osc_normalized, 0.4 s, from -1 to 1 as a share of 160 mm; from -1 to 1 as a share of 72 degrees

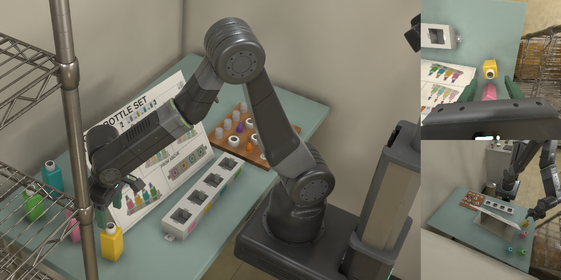R 434 296 161, 0 0 -100, -14 99 0, 62. Base. Camera -210 1024 1242, 35 -67 -65, -86 -51 6

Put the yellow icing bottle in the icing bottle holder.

[0.026, -0.013, -0.087, 0.000, 0.004, 0.015, -0.12, 0.000, 0.000, 0.000]
